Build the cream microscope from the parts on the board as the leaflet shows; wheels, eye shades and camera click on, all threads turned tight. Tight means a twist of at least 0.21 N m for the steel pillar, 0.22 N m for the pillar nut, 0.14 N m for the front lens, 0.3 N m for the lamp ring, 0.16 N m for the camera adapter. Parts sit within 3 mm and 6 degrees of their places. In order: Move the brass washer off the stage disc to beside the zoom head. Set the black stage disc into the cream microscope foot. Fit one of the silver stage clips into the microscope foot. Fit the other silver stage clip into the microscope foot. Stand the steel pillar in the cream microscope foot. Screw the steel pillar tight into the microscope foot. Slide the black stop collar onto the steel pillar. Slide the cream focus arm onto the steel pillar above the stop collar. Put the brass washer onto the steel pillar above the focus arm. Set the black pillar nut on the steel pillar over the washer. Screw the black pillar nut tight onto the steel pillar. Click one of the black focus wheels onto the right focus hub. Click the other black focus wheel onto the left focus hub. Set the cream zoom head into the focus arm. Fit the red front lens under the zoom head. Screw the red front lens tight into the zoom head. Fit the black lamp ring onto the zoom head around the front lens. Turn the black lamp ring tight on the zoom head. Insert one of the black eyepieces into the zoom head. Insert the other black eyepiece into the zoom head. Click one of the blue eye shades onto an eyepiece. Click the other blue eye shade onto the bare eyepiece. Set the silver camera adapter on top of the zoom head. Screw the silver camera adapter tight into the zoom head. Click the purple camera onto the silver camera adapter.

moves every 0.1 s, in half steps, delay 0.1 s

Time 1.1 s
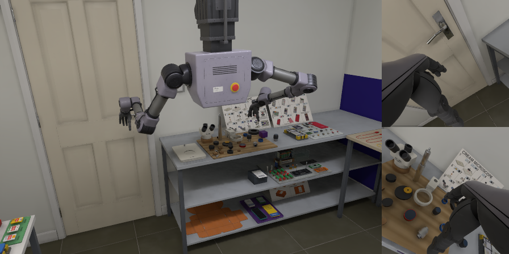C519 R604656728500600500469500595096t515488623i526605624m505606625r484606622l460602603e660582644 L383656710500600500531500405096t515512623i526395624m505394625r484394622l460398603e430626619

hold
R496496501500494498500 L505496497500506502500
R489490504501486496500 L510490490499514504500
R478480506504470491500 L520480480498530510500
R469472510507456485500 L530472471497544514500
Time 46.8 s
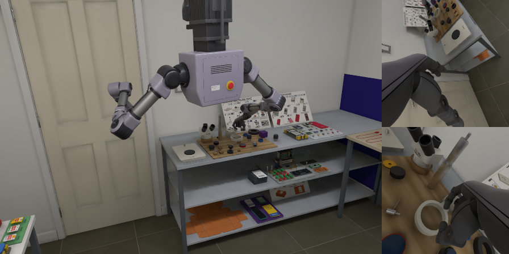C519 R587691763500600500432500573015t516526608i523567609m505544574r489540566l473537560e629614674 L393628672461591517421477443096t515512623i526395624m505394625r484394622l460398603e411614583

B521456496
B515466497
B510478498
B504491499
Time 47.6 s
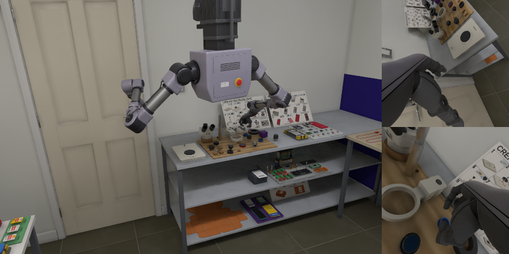C519 R598691777500600500433500574015t516526608i523567609m505544574r489540566l473537560e639614687 L404628687461591517421477444096t515512623i526395624m505394625r484394622l460398603e420614598

hold
hold
R489504492500490500500t500503500i500497500
R475508481500476500500t500505500i500496500
R458514465500458500500i500496500
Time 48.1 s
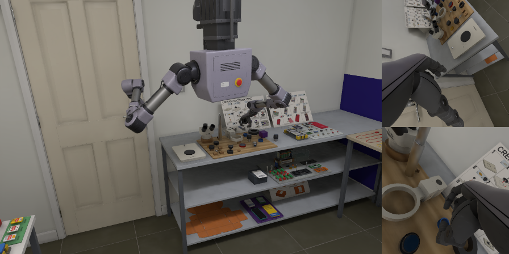C519 R597691775500600500429500570013t516527608i523565609m505544574r489540566l473537560e639615687 L404628687461591517421477444096t515512623i526395624m505394625r484394622l460398603e421614598

R446518454500444500500i500496500
R437520450500438500500t500502500
R437520449500436500500
R435520448498434502500t500498500
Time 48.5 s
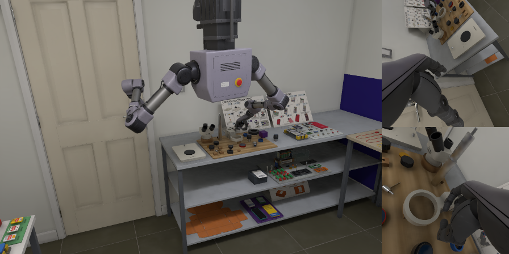C519 R585695765500600501406500535006t516531608i522561609m505544574r489540566l473537560e633621687 L404628687461591517421477444096t515512623i526395624m505394625r484394622l460398603e421614598

R437520449498434502500t500501499i500497499m500500499r500500499l500500499
R435520450500434500500t499500500i500499500m500500501r500499500l500501500
R437520449498434500500t500501500m500500501l500501500
R437520449498436500500t500504499i500497499m500500499r500500499l500500499
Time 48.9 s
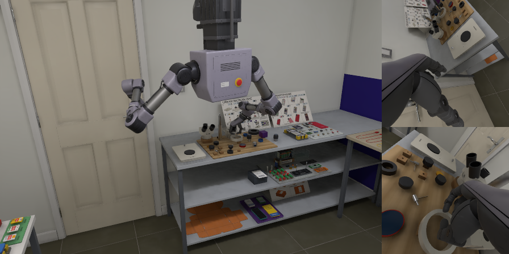C519 R571700754500600501401500486005t516531608i522559609m505544574r489540566l473538559e618630687 L404628687461591517421477444096t515512623i526395624m505394625r484394622l460398603e421614598

R440520453498440500500t500502500i500501500m500500499r500501500l500499500
R453516462498452500500i500501501m500499500
R468510475498468498500m500500501r500500501l500500501
R486504487500484498500
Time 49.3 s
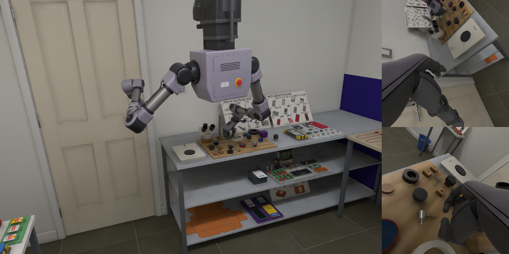C519 R560703745499600500414500448003t516533608i522560609m505543574r489541566l473537559e603636687 L404628687461591517421477444096t515512623i526395624m505394625r484394622l460398603e421614598

hold
hold
hold
R500514500
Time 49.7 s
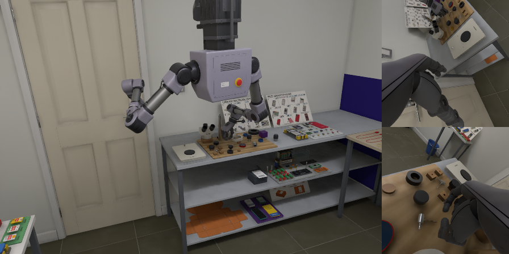C519 R559704744500600501417500445004t516533608i522560610m505544574r489540566l473538560e602636686 L404628687461591518421477444096t515512623i526395624m505394625r484394622l460398603e421614598

R502528500498500502500
R500534500
R500536502
R500534500
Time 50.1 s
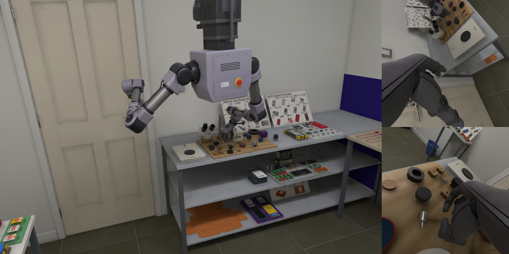C519 R559710744499600499417499445004t516533608i522560610m505544574r489540566l473538560e599637688 L404628687461591518421477444096t515512623i526395624m505394625r484394622l460398603e421614598

R500524500
R500514500
hold
hold
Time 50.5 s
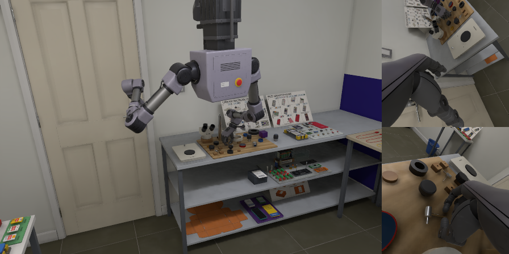C519 R559714744499600499417499445004t516533608i522560610m505544574r489540566l473538560e597637689 L404628687461591517421477444096t515512623i526395624m505394625r484394622l460398603e421614598

hold
hold
R500504500
R500506500
R500508500
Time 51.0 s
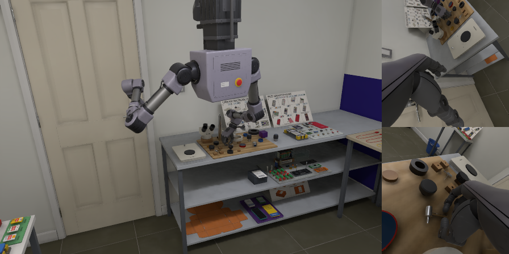C519 R559715744499600499417499445004t516533608i522560610m505544574r489540566l473538560e597637689 L404628687461591518421477444096t515512623i526395624m505394625r484394622l460398603e421614598

R500508500
hold
R500500500
Rt500499501
Ri500501500
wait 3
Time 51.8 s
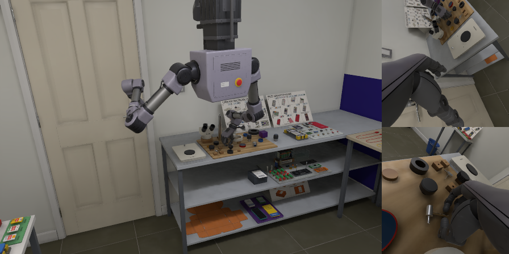C519 R559715744499600499417499445004t516533608i522561610m505544574r489540566l473538560e596637689 L404628687461591518421477444096t515512623i526395624m505394625r484394622l460398603e421614598

Rt500502500i500498500
Rt500505500i500495500
hold
R498502500i500495500
Rt500503500i500495500
Ri500495500
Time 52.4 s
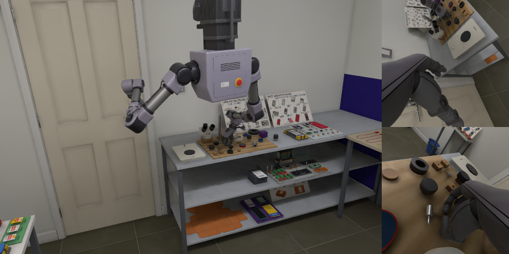C519 R559716744499600499417499445000t516538608i522555609m505544574r489540566l473538560e596637689 L404628687461591518421477444096t515512623i526395624m505394625r484394622l460398603e421614598

Rt500503500i500496500
Rt500498500i500499500
Rt500502498i500498498m500500499r500500499l500500499
Rt501505497i500495496m500500497r500500497l500500497
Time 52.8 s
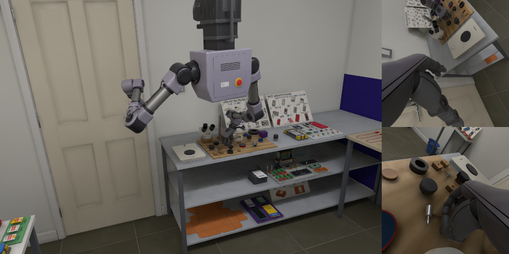C519 R559715744499600499417499445000t516539608i521551609m505544574r489540566l473538560e596637689 L404628687461591518421477444096t515512623i526395624m505394625r484394622l460398603e421614598

Rt501508497i500494496
Rm500500497r500500497
R500500500i500494497m500500497r500500497l500500498
Ri499493497m500500497l500500498
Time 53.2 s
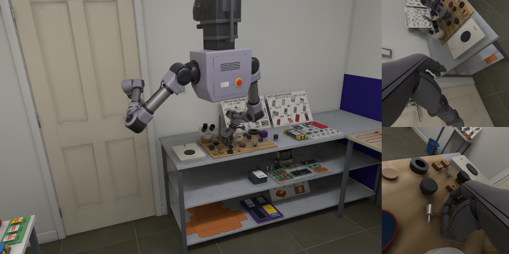C519 R559716744499600499417499445000t516540607i521551608m505544571r489540563l473538557e596637689 L404628687461591518421477444096t515512623i526395624m505394625r484394622l460398603e421614598

Rm500500497r500500497l500500498
Rt501507497m500500497r500500497l500500498
Lr500504501
Rm500500497r500501497l500501498 Lr502523499l503512505
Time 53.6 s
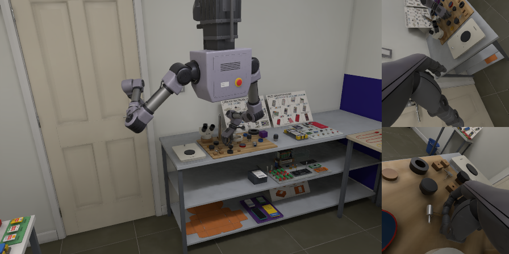C519 R559716744499600499417499445000t515540608i521550609m505544567r489540559l473538554e596637689 L404628687461591518421477444096t515512623i526395624m505394625r484394622l460398603e421614598

Lr505557480l509542503
Ri500493496m500500497l500501498 Lr504560455l513562480
Rm500501498r500501499 Lr503540449l509549456
Ll504523455
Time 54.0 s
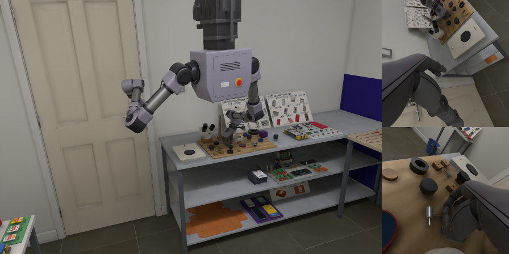C519 R559716744499600499417499445000t515541608i521550609m505544564r488541557l473539552e596637689 L404628687461591518421477444096t515512623i526395624m505394625r489456592l472452597e421614598

Rt502507496m500501499r500502499l500501499
Lr500500495
R500498500 Lt500498501i500502501m500502500r500499497l500500497
R500492500 Lt500494501i499505501m500506500
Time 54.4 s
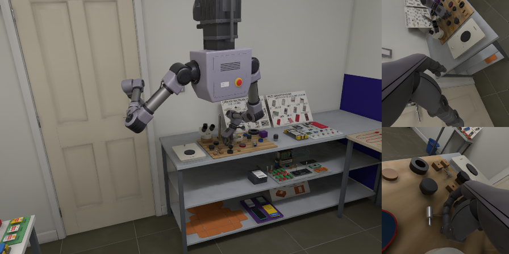C519 R559716744499600499417499445000t515541608i521550609m505545563r488543556l472540551e596637689 L404628687461591518421477444096t515512623i526395624m505394625r489461568l473463561e421614598

R500480500 Lt500491501i499509501m500509500
R500460500 Lt500490501i499510500m500511500r500500499
R496436499 Lt500490500i499510500m500511500
R487406502498500502500 Lt500489500i499510500m500511500
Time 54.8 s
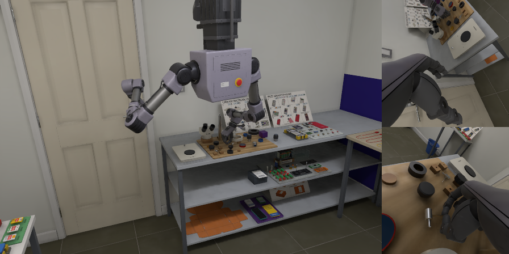C519 R559709744500600500416499445000t515541608i521550609m505545563r488543555l472540551e600637687 L404628687461591518421477444082t515502624i525406626m505404625r489460566l473463560e421614598

R479384502497502505500 Lt500489500i499510500m500511500
R475380503495502505500 Lt500489500i499511500m500511500
R469378504493502505500 Lt500489500i499511500m500511500
R456380507490504508500 Lt500489500i499511500m500511500
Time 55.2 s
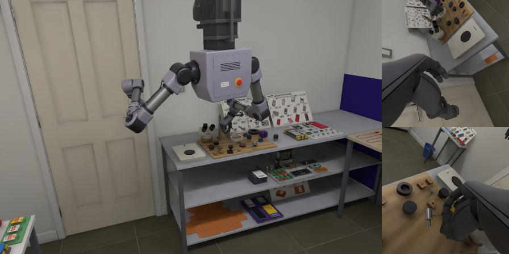C519 R554684744497600498416496446000t515541608i521550609m505545563r488543555l472540551e608634689 L404628687462591518421477444055t515489624i524418626m505418625r489460566l473463560e421614598

R443386509488506510500 L504500503500502498500t500490500i499511500m500511500
R431398510485506511500 L516502513504504493500t500491500i499506500m500507500
R416408512485506515500 L531506529507508483500t500492500i499506500m500505500
R405422514482508517500 L554512548514514472500t500497500m500504500
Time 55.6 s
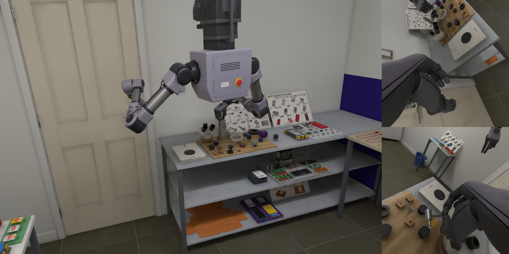C519 R540660745489599490415486450000t515541608i521550609m505545563r488543555l472540551e601633698 L406629689466592520419481445032t515477625i523430626m505430625r489460566l473463560e422616601

R393438515480510518500 L573516564517520465500m500501500
R385462516480510520500 L580518571518522461500t500492498i500505499m500505499r500500499l500500499
R380480517480510520500 L581518573521522457500t500498500i500501500m500501500r500500501l500499500
R374498517480510520500 L583518574521522457500r500500501
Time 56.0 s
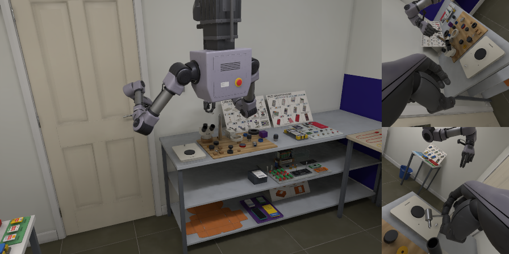C519 R516648748475594476415467460000t515541608i521550609m505545563r488543555l472540551e579633704 L423633704495594535410511457022t515471624i522435625m505434625r489460565l473463559e432625615

R376512518480510520500 L581518573521522457500i500498500r500500501l500500501
R378520516482512521500 L583520576521522457500
R378524516482512521500 L583522576518522459500t500501500
R378526516482512521500 L583522576518522459500
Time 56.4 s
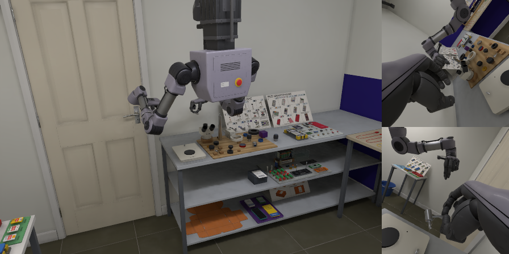C519 R488651750459584464418449473000t515541608i521550609m505545563r488543555l472540551e559629706 L442636721531583547414545477024t515473625i522433625m505434625r489460567l473462560e445631632

R391522517484512519500 L578522571520520461500
R418518512487510514500 L571526563517516469500
R449516508492506509500 L559530553510510480500
R478510506 L540526535504504491500
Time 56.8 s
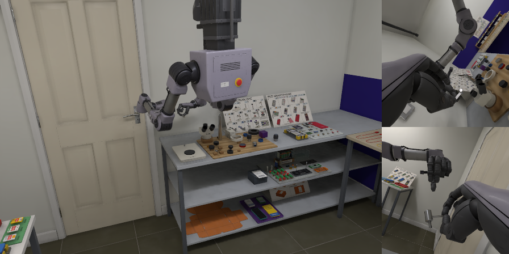C519 R466654753448574457424437485000t515541608i521550609m505545563r488543555l472540551e548621712 L460641736557565550427568496024t515473624i522433625m505434625r489460567l473463560e454630646

L523520517
L509512506
hold
R500500500500502500500
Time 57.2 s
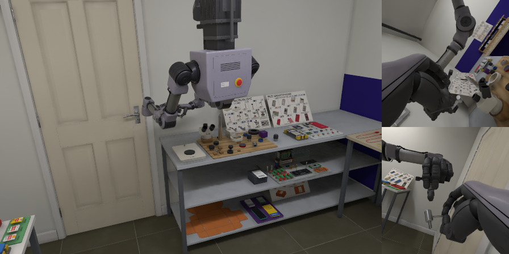C519 R465655753447573457424436486000t515541608i521550609m505545563r488543555l472540551e547621712 L464645740559563550428570497025t515473624i522433625m505434625r489460567l473463560e457629649

R500500500
hold
L500502500502500500500
L504508501509498504500
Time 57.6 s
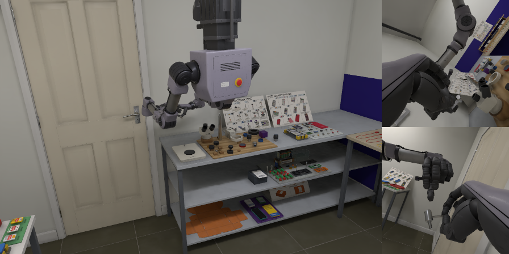C519 R464655753446573457424436486000t515541608i521550609m505545563r488543555l472540551e547621712 L464645740559563550428570497025t515473624i522433625m505434625r489460567l473463560e457629649

L510514500515494507500
L516518499522492511500
L518522500526492513500
L518522504522492511500
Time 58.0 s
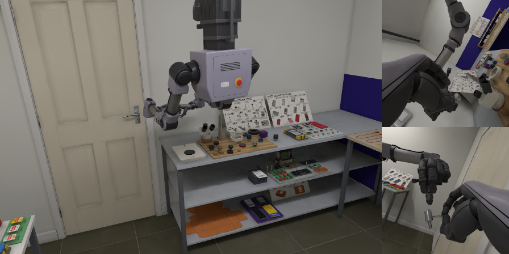C519 R464655753446573457424436486000t515541608i521550609m505545563r488543555l472540551e547621712 L466648741553559561424565503025t515473624i522433625m505434625r489460567l473463560e461633644

L514520509515494507500
L514516513
L511514515
L509510514
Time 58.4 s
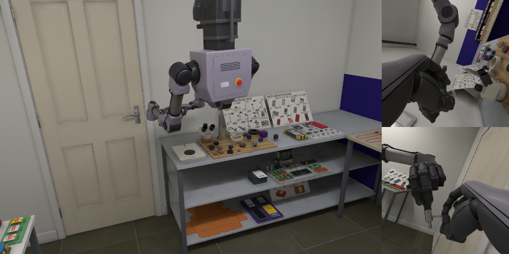C519 R465655753446573457424436486000t515541608i521550609m505545563r488543555l472540551e547621712 L470652743548556568421561506025t515473624i522433625m505434625r489460567l473463560e465633645

L508508512
L505506507
L502502502
hold
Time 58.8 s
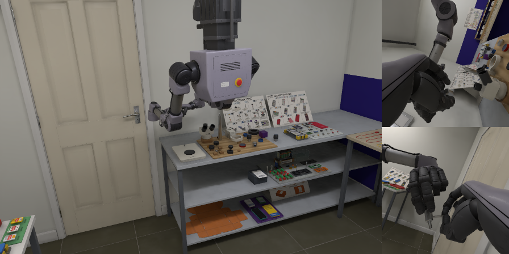C519 R465655753446573457424436486000t515541608i521550609m505545563r488543555l472540551e547621712 L471653745548556568421561506025t515473624i522433625m505434625r489460567l473463560e465633647

hold
Lt500497500i500502500m500502500
Lt500495500i500504500m500505500
Lt500495500i500504500m500505500
Rt503507497i499492495 Lt500495500i500505500m500505500
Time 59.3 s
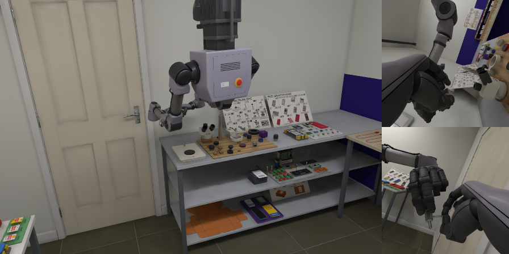C519 R464655753446573457424436486000t515541608i521550609m505545563r488543555l472540551e547621712 L471653745548556568421561506016t515469624i522437625m505438625r489460567l473463560e466633646

Lt500496500i500505500m500505500
Lt500496500i500505500m500505500
Lt500495500i500505500m500505500
Lt500497500i500505500m500505500
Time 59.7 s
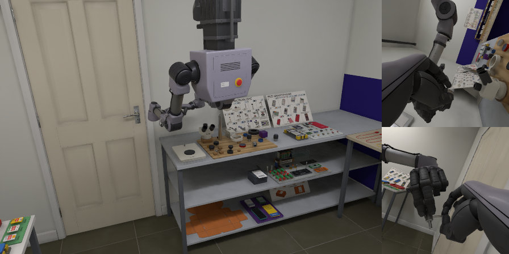C519 R465655753446573457424436486000t515540608i521550609m505545563r488543555l472540551e547621712 L471653745548556568421561506008t515465625i521442625m505443626r489460567l473463560e466633646

Lt500500499i500505500m500500499
Lt500495498i500501499m500502498r500500499l500500499
Lt501490497i500502498m500504498r500500498l500500498
Lt501488497i500503498r500500497l500500497
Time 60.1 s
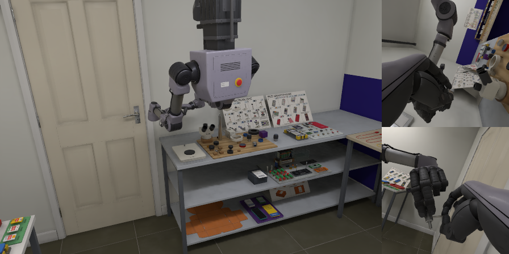C519 R464655753446573457424436486000t515540608i521550609m505545563r488543555l472540551e547621712 L471653745548556568421561506006t515465624i521443625m505444625r489460566l473462559e466633646

Lt501491498r500500497
Lm500505498r500500497l500500497
Lr500500497
Lr500500497l500500498
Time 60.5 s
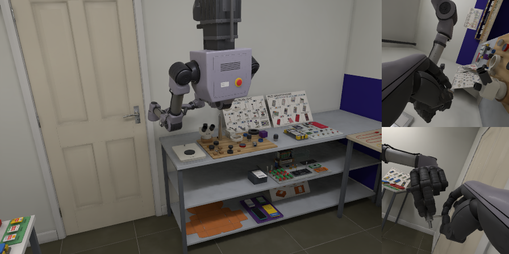C519 R465655753446573457424436486000t515540608i521550609m505545563r488543555l472540551e547621712 L471653745548556568421561506005t515464624i521443625m505444626r489460562l473462556e465633646

Lt501491497r500500497l500500498
Rt502505498i500495497 Li500504499r500499497l500499498
Rt501501499i500499499 Lt501490497r500499497l500499498
Rt500499500i500501500 Lm500506497l500499498
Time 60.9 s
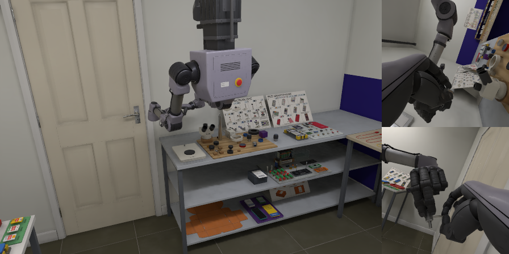C519 R465655753446573457424436486000t515540608i521550609m505545563r488543555l472540551e547621712 L471653745548556568421561506005t515464624i521443625m505444626r488459558l473462553e465633646

Li500505498r500499498l500499498
Rt500499500i500501500
Rt500499500i500501500 Lr500499499l500499499
Rt500496500i500504500 Lt501489497r500499499l500499499
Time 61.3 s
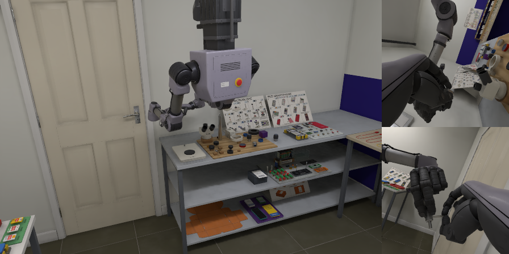C519 R465655753446573457424436486000t515538608i521552610m505545563r488543555l472540551e547621712 L471653745548556568421561506005t515464624i521444625m505444625r488458556l472461551e466633646

Rt500491501i501509500m500499504r500498504l500499503
Rt501493500i501508500m500499506r500497506l500499504 Lt501489496
Rt500497500r500498507l500499505
Rt500501500i500501500m500500506r500499506l500499505
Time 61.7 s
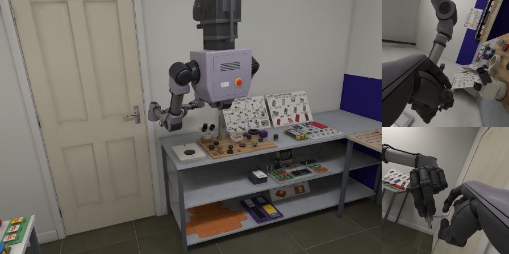C519 R464655753446573457424436486006t515531608i522560610m505544568r489541561l473539555e547621712 L471653745548556568421561506005t515464624i521444625m505444625r488457555l472460551e466633646

Rm500500506r500500504l500499504
Rr500500503l500499503
Rr500500502
hold
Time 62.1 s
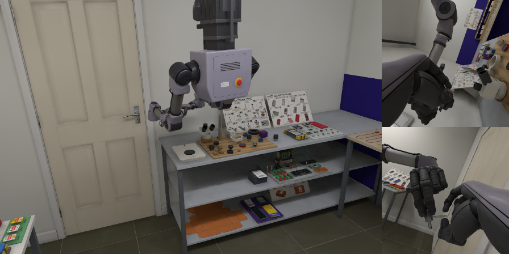C519 R464655753446573457424436486004t515533609i522560610m505544574r489540566l473537559e547621712 L471653745548556568421561506005t515464624i521444625m505444625r488457555l472460551e466633646

hold
R502498502
R507492506
R512484511
R520474514
R521470517
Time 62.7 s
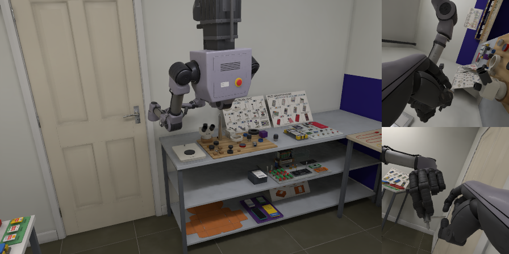C519 R466653755446573457424436486004t515533609i522560610m505544574r489540566l473537559e549622713 L471653745548556568421561506005t515464624i521444625m505444625r488457555l472460551e466633646

R518476514
R513484509
R505492503
hold
